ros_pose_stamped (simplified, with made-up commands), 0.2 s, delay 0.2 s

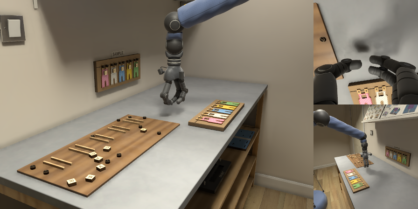R 871 -516 57, 0 -1 -100, -17 -99 1, 16, tips 0 -21 158, 15 18 160, -15 18 160. Base. Camera 283 590 418, 50 -82 -28, -85 -52 1
pose: {position: {x: 0.8711, y: -0.5157, z: 0.0571}, orientation: {x: 0.996, y: -0.084, z: -0.002, w: 0.006}}
gripper: {position: 0.0164}
thumb: {thumb_x: 0.0000, thumb_y: -0.0210, thumb_z: 0.1579}
index: {index_x: 0.0152, index_y: 0.0179, index_z: 0.1600}
middle: {middle_x: -0.0152, middle_y: 0.0178, middle_z: 0.1600}
base: {forward: 0.0000, left: 0.0000, turn_left: 0.000}

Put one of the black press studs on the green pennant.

pose: {position: {x: 0.9276, y: -0.4112, z: 0.0526}, orientation: {x: 0.991, y: -0.137, z: -0.001, w: 0.002}}
gripper: {position: 0.0154}
thumb: {thumb_x: 0.0000, thumb_y: -0.0195, thumb_z: 0.1590}
index: {index_x: 0.0152, index_y: 0.0185, index_z: 0.1599}
middle: {middle_x: -0.0152, middle_y: 0.0184, middle_z: 0.1599}
